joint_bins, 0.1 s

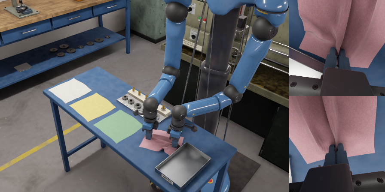R joints -3 -5 100 0 -93 -92, 432 -200 13, 0 0 -100, 100 8 0, 6. L joints -40 9 84 -1 -92 -45, 421 -50 13, 0 0 -100, -100 -9 0, 8. Torso joints 795. Base. Camera 1489 252 1141, -73 -34 -59, -44 90 3

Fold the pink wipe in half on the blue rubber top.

128 128 128 128 128 128 11 128 128 128 128 128 128 12 128 128 128 128
